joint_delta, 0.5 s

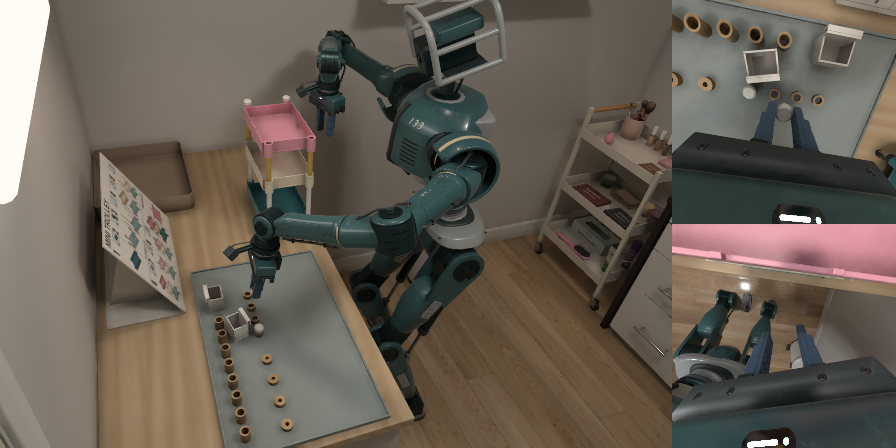R joints 107 58 -82 134 -69 99 49, 302 -197 297, 1 0 -100, 48 -88 0, 34. L joints 93 44 -110 85 -94 65 48, 555 258 105, 18 1 -98, 7 -100 0, 23. Torso joints 419. Base. Camera 608 1200 1049, -20 -76 -61, -98 20 7

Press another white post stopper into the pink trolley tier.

L583449556575551604509478 B500500500
